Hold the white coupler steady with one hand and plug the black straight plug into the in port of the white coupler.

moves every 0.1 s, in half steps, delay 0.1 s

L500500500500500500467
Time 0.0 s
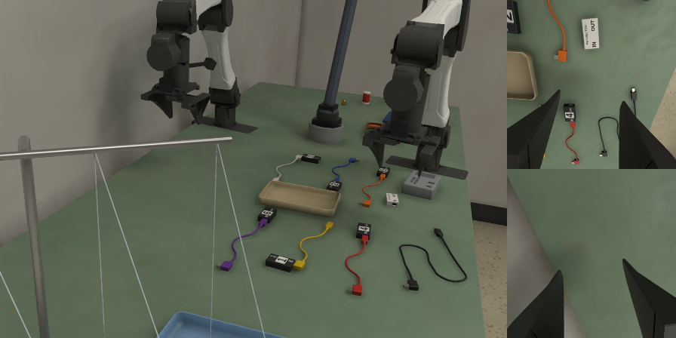C523 R467601564501600503588500452075 L581602503501600503589501454075

L502506510498492500500
L504518528496480500500
L508528544494470500500
L510534554494466500500
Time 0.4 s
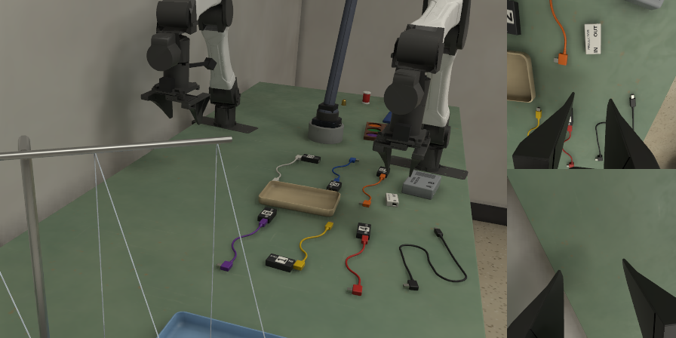C523 R467601564501600503588500452075 L581605506501600502592500461042

L508538556494468500500
L510542556496472500500
L510540548496480500500
L510536538496486500500
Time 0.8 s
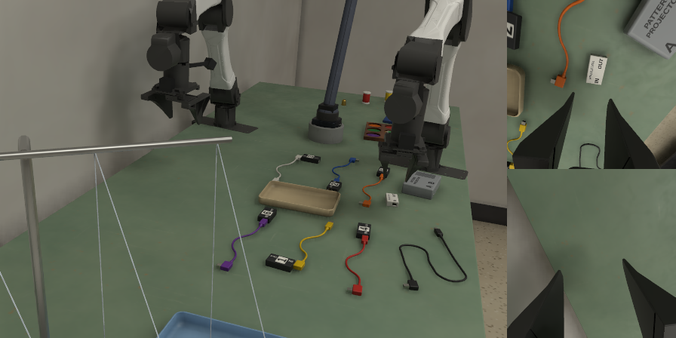C523 R467601564501600503588500452075 L583613516501600500598499480042

L506524524
L502512512
L500502504498498500500
hold
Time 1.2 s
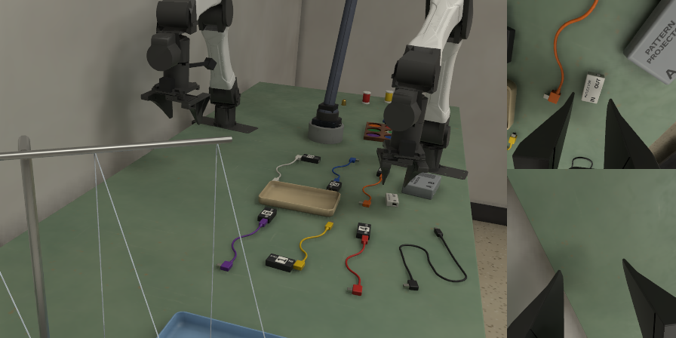C523 R467601564501600503588500452075 L584617520501600500599499484042

hold
L502516502502502498500
L504544502510504496500
L504560502514504496500
L502558502510504496500
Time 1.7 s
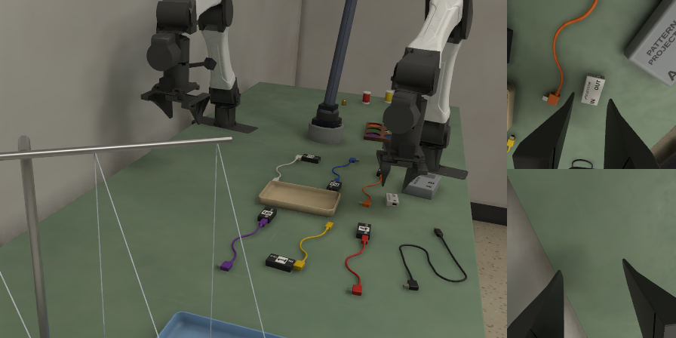C523 R467601564501600503588500452075 L584619520501600502599499483042

L504540502
hold
L502512502
hold
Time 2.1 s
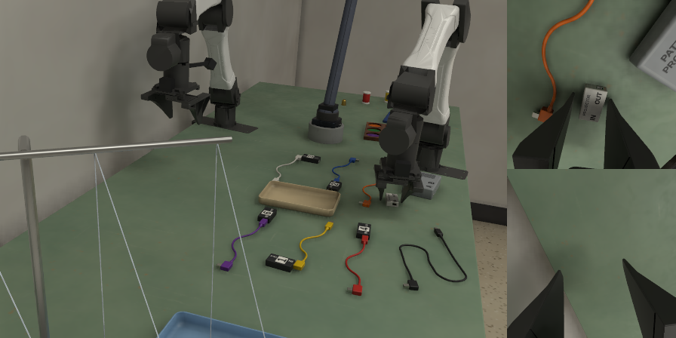C523 R467601564501600503588500452075 L584626520503600505598498482042

L504508502502500500460
L504508502502500500460
L502508502502500500462
hold
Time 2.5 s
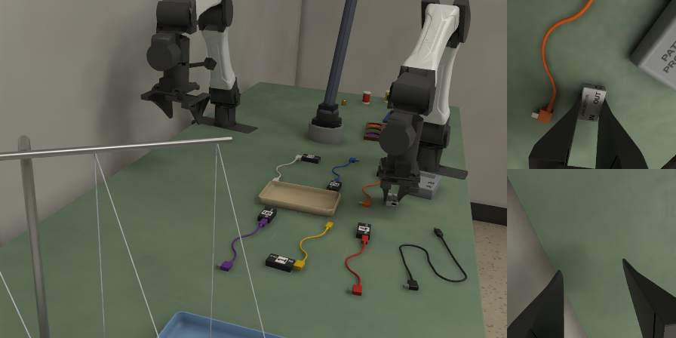C523 R467601564501600503588500452075 L584626520502600505598499482024

R500500500500500500467
R510502488498498504500 L500484500500502500500
R526506472496496508500 L494448496498502502500
R546508456494494512500 L480420508496502504500
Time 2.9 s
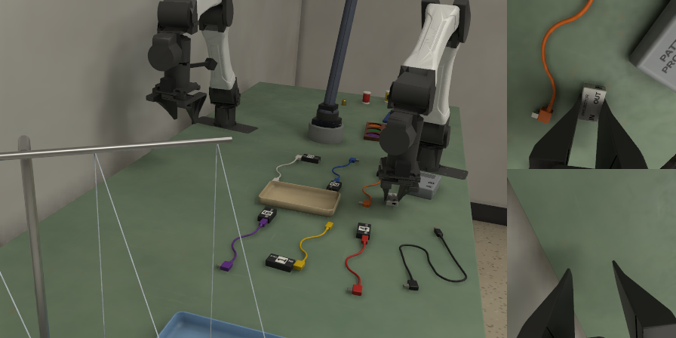C523 R468601563500600502588501453042 L584625521503600506598498481024

R564510446494492514500 L464406530
R578512442492492514500 L456422564496502504500
R584512446490492514500 L459452592500502500500
R586510453490492514500 L463480604500502500500
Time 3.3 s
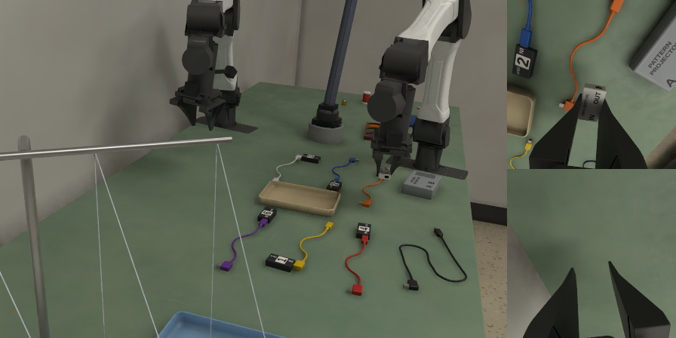C523 R481602555492600497590506457042 L579612528502600504598499480024

R588508457488492514500 L467498614500504500500
R590508461488492512500 L475516612500504502500
R588508465488494510500 L483532604
R582506468488494508500 L492554580502502500500
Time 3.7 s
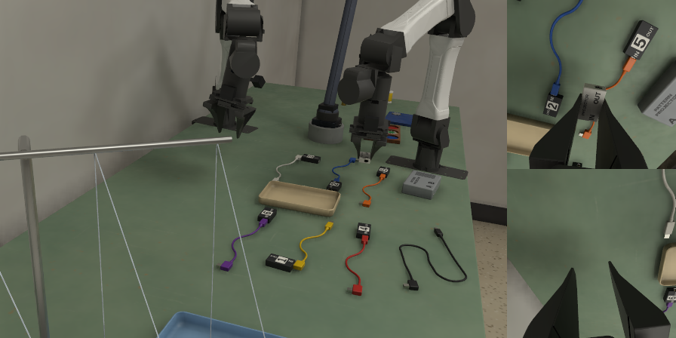C523 R497603548485598489592509462042 L573613547501600504597499477024

R568506474490496506500 L498570548502504498500
R554506482492496506500 L500570522502504498500
R542508486494496504500 L502560510
R526506490 L502540504
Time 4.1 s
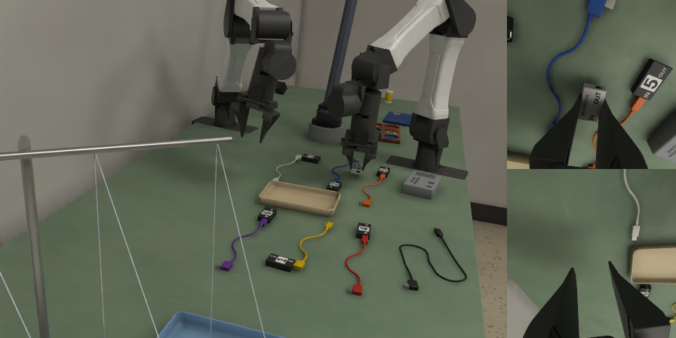C523 R509603544483597483593510465042 L572624555502600504597499475024

R514506492496500502500
hold
L502512504
R502506498 L502512504502500498513
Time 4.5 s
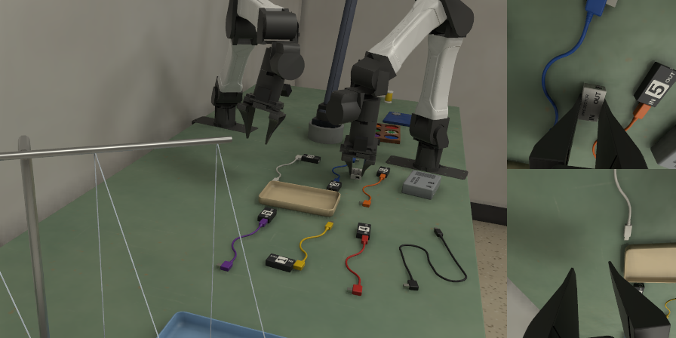C523 R511603543483597481593510465042 L572626555502600504597499475024

hold
hold
L498486498500498500500
R502504498 L494446490500494504500
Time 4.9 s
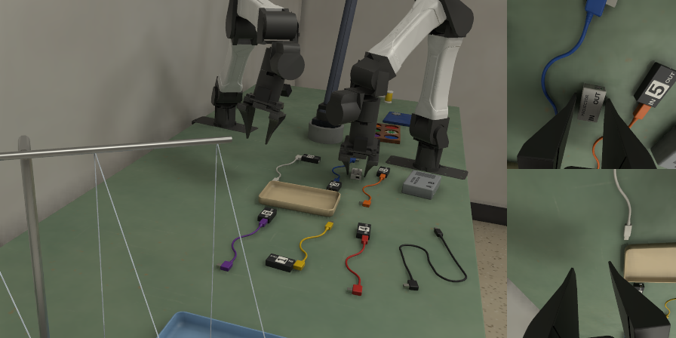C523 R511604543483597481593510465042 L572626555503600505597499475037

L490418466498492504500
L486410434498492504500
R518504496496500502500 L493428404498492502500
R546504492492498504500 L507450386498492500495
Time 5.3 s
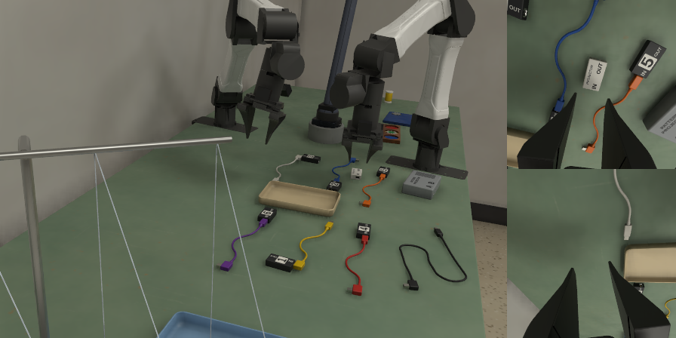C523 R512604543483597481593510465042 L571614548502600504598499479037

R578506492488496504500 L521470380500492498500
R602508495484494504500 L531478380500492498500
R612510499482494504500 L539484382502490500500
R616510505482494502500 L545490384500490500500
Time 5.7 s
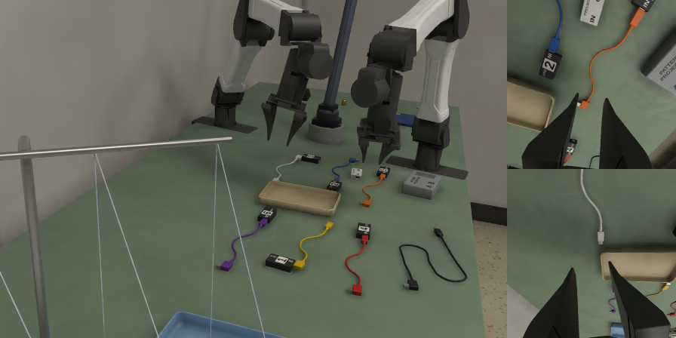C523 R526604543482594473594509468042 L574608526501600504599499485032

R616512511482494502500 L555496388500492500500
R618512515482494500500 L565502394502492500500
R618518523482494498500 L573508398502492500500
R616524527484494498500 L579514404502492500500
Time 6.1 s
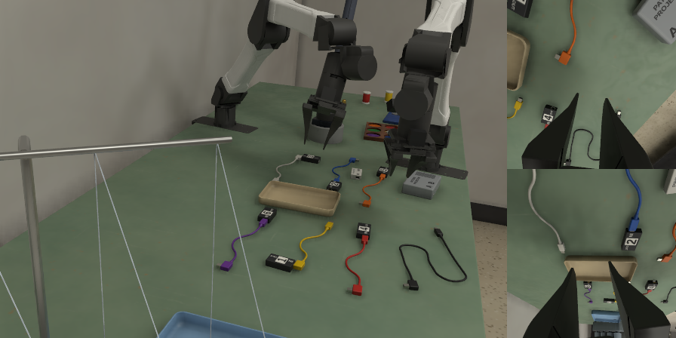C523 R548605547483591462596506471042 L584607505501600503600499491032

R602538529486494498500 L575526410500492500500
R586554527490494500500 L567542414500492500500
R566560520492496500500 L550550430500494500500
R546558516494498502500 L534552446498496500500
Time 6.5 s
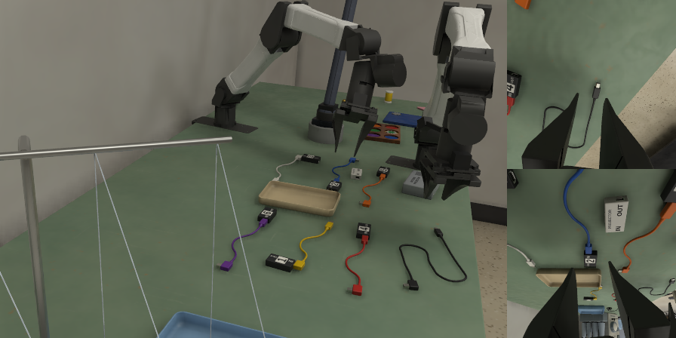C523 R566611552487588454597501475042 L597612490501600503600499496032

R528548510 L520540464498496500500
R510534506 L510522478
hold
hold
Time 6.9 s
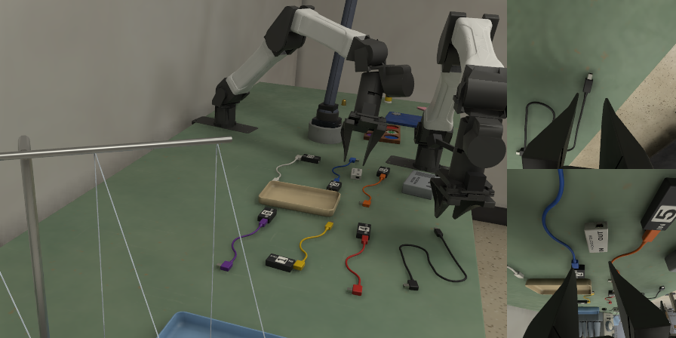C523 R571616553488587452597500476042 L600617485501600503600499499032

R500518502500502500500 L500510492
R512522510498506488500 L494532494500502498500
R524526520498512476500 L490556498502504494500
R520534522 L490566502
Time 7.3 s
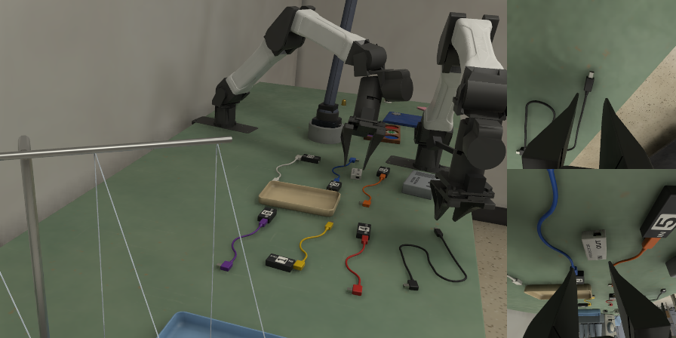C523 R572619554490587452596497474042 L599619484501600502600499498032

R512534514498506488500 L490558506
R508520506 L494538506
L498522504
R506518506502502496500
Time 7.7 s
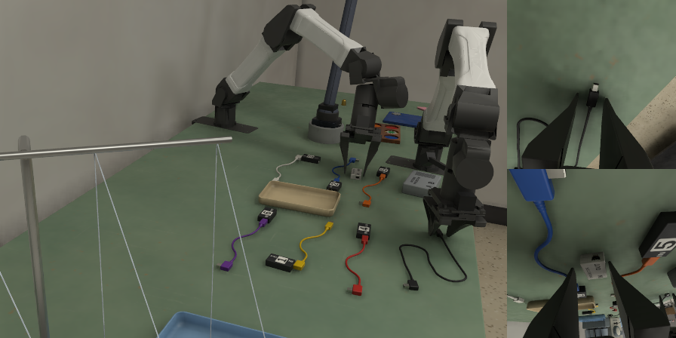C523 R573624556493587451595492471042 L598627484502600503600498497032

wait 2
R508516506502502496460 L500514504504500498468
R508518504502502496460
R504518506502500498467
R504518508504500498500
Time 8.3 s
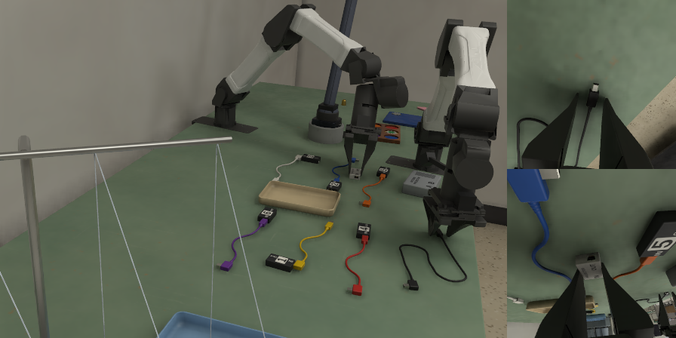C523 R573623556493587451595491470024 L598627484502600503600498497032

hold
hold
hold
hold
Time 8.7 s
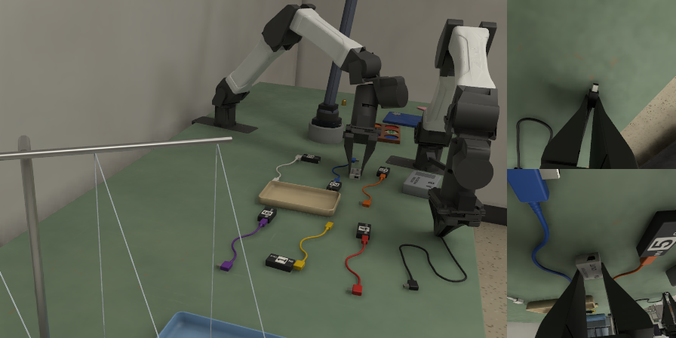C523 R573623556493587451595490470024 L598627484503600503600497497010

R504510506504500496500 L500508502502500500500
R502472502504498490500 L500478504500498506500
R502432500504496482500 L498444506498496514500
R508420492504500472500 L492424512496490520500
R518424480502506462500 L488422510492482526500
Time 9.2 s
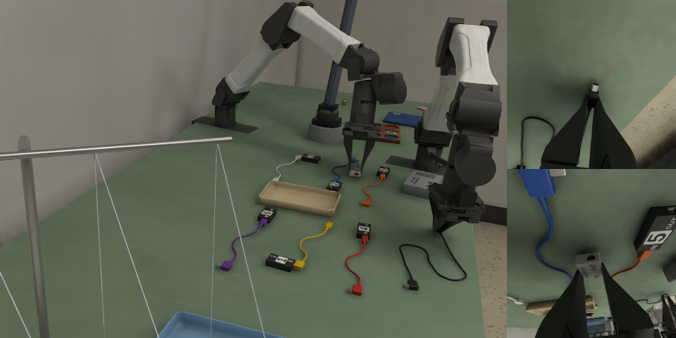C523 R573620556498589454595487470024 L598623486498600505600502499010

R526440466500510456500 L478436502488478528500
R530448458498510452500 L470456502488478530500
R528460456500510454500 L464474502488478530500
R524474460502510456500 L462486504490478530500
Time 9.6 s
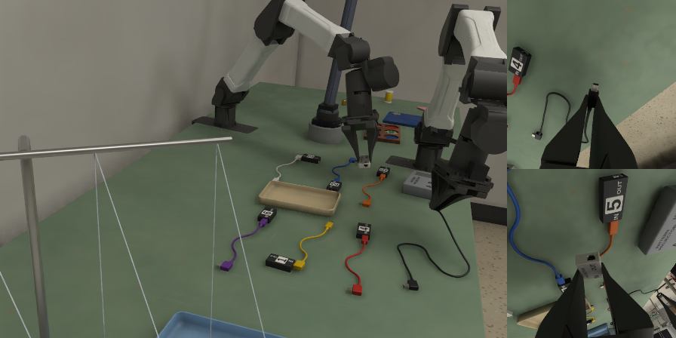C523 R577612550518588455587465465024 L593614486481598496598519510010

R520488462504512458500 L462488504492480530500
R518500460506512460500 L460486502492480530500
R516494458506510460500 L460484502492480532500
R514488454504508458500 L460484504492480534500
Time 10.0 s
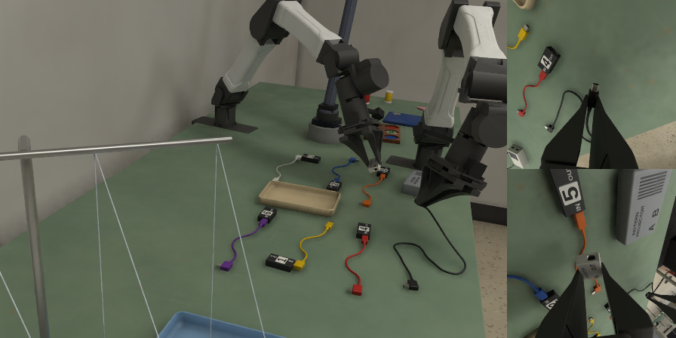C523 R581611544537582457573446459024 L586613487465593489590537521010

R508494456506506460500 L462484508492482534500
R500500462508506460500 L464482512494484534500
R496500466508504460500 L464480514494486534500
R494498468508504460500 L464480516496486536500
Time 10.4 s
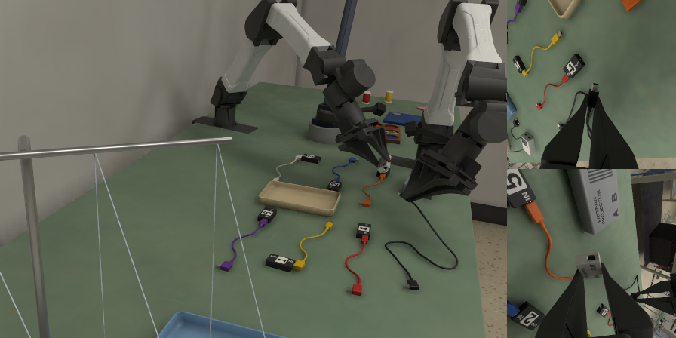C523 R583606535556570456554429456024 L579611488448583481578555529010

R490492468506502460500 L464480520496488536500
R484486470506500460500 L466480526498490536500
R476484474504498460500 L466476532498492536500
R468482476504496458500 L466474538500494538500
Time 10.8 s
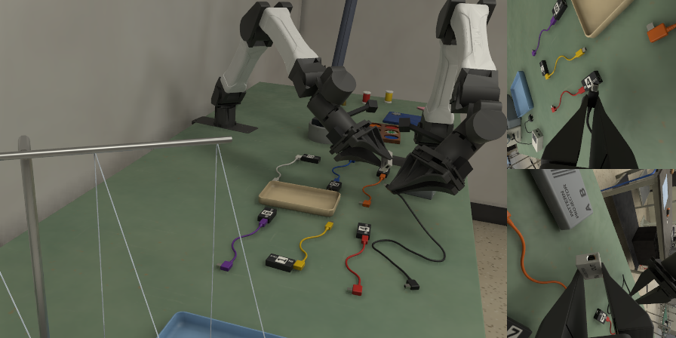C523 R581602529572554457534418454024 L573609492433570476563571533010

R460482482504492460500 L466474540500494538500
R452482488504490460500 L468474544500496538500
R444482494502486462500 L466472550502500538500
R436482502500484462500 L464472556502502538500
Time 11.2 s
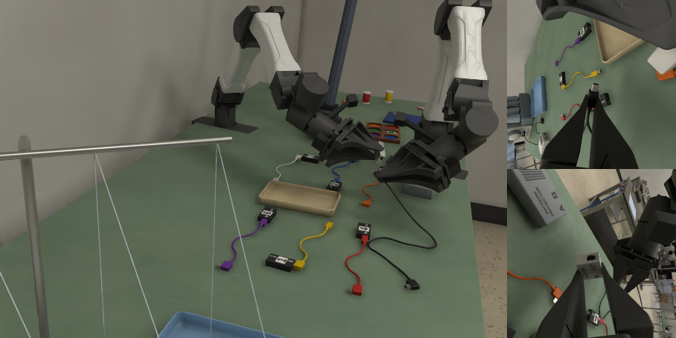C523 R574595526585533460514412455024 L567606499420553473543583535010

R428484512500480464500 L460474558502502536500
R422488526500478466500 L454478560502502536500
R418494536498476472500 L448486552504498534500
R420500542498476478500 L444490544504496530500
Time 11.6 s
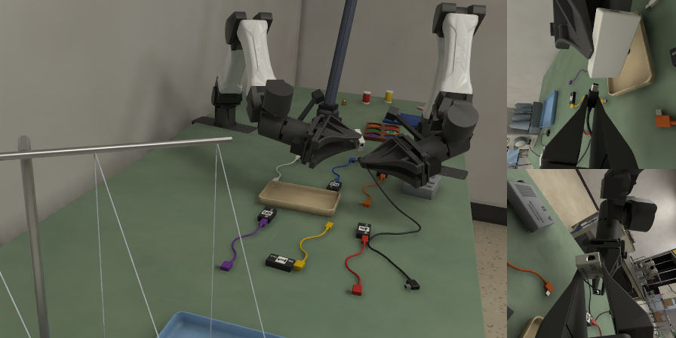C523 R560590528595512471498409459024 L559603508410535474524590537010

R432508540498478486500 L452490536504494526500
R446512534500482492500 L464490528504496520500
R466514522502490496500 L480494520504498512500
hold
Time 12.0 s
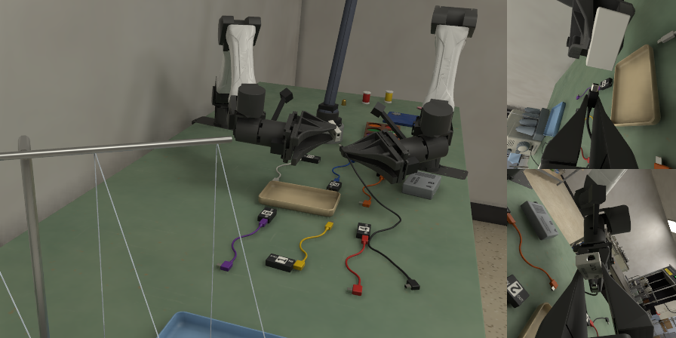C523 R549589534599502483495408462024 L551600514406521472508592539010

L496502506502498502500
R496514502504498500500
hold
L500504502
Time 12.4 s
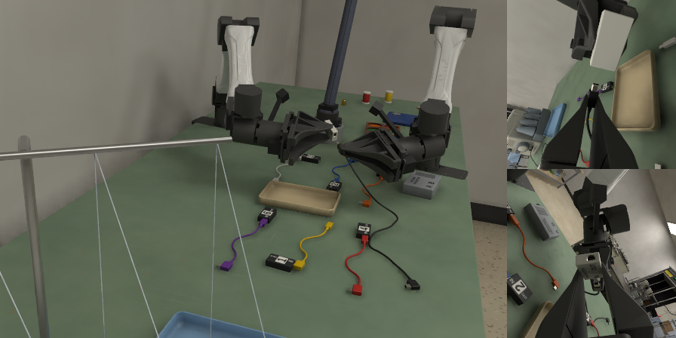C523 R548589535599502484495408462024 L550600515406519471507592540010

hold
L500502504
L502492510496500502500
L504482516490498506500
L502478520
L498480520492498504500
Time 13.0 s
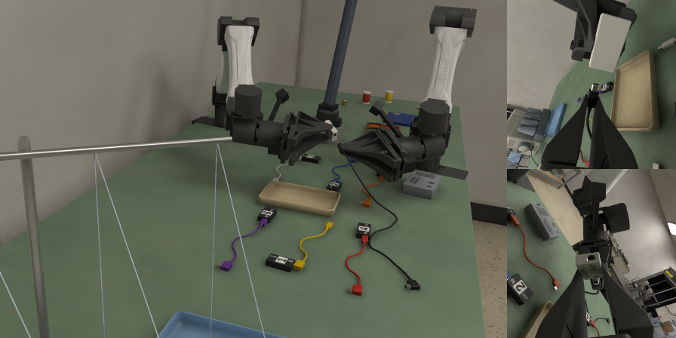C523 R548589535599502484495408462024 L551599516406518471506592538010

hold
L498490508
hold
hold
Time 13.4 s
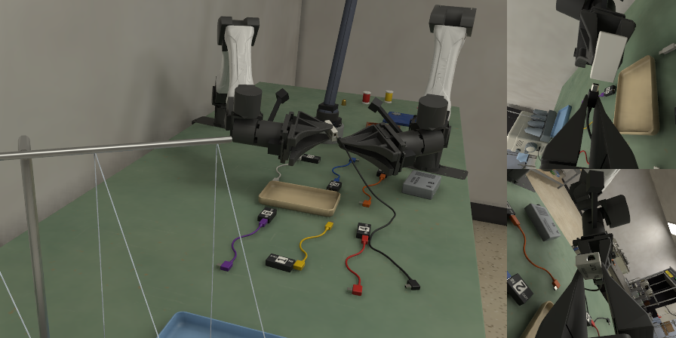C523 R548589535599502484495408462024 L551597518406516469505593535010

hold
L498498508502498500500
L498502514506498498500
L498502514506498498500
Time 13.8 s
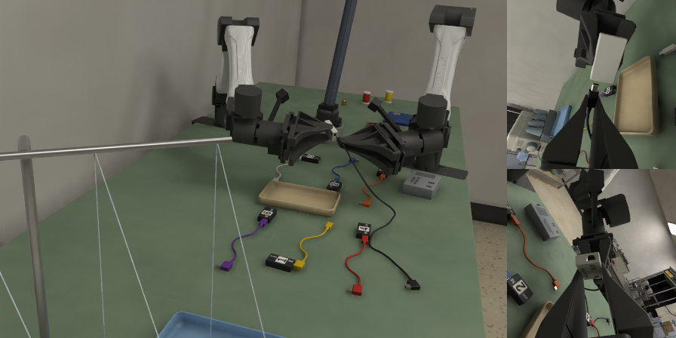C523 R548589535599502484495408462024 L550597519406517469505593536010

R498512500504500500500 L498498512506500498500
R496516492506504500500 L496494522504506500500
R494520480508512500500 L494492536502514502500
R492526466510520502500 L490486550500522506500
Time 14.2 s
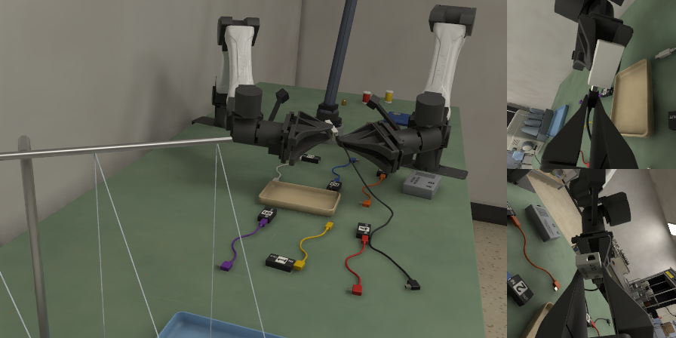C523 R548589535599502484495408461024 L550597521406518470506592538010

R490534452512526502500 L488484566502530508500
R488540438514534504500 L488482582500540510500
R484544428516542504500 L485476598498548512500
R484544426 L485474598498548512500
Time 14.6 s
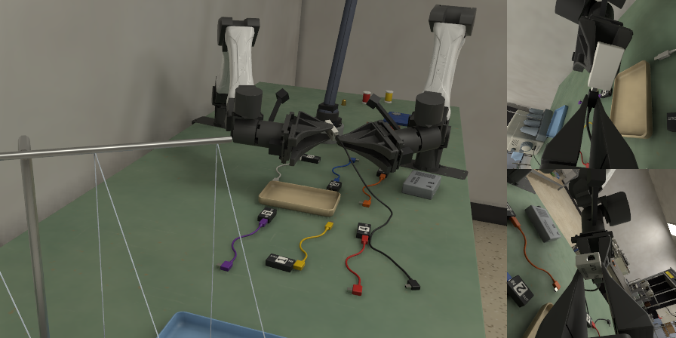C523 R548590534599502483495408461024 L550597521406518471506592539010

L485476598498548512500
R482542426
hold
R482544422516544504500 L487474600498550512500
R479552406518554506500 L487468620496560514500
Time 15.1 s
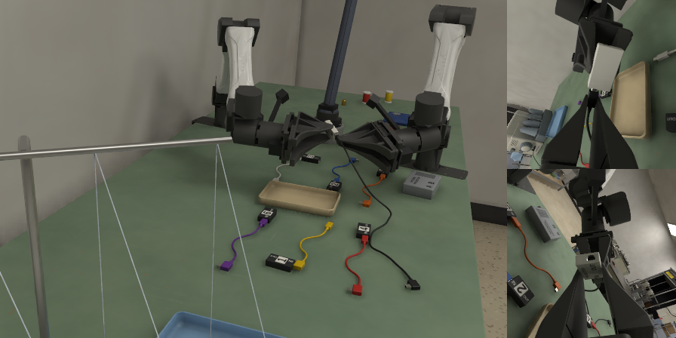C523 R548590535599502483495408461024 L550597522406518471506592539010

R473560390522564508500 L487460642496572518500
R465570372524574510500 L489454664494584522500
R459580356528584512500 L493448686492596524500
R449590342530594514500 L499444704490608526500
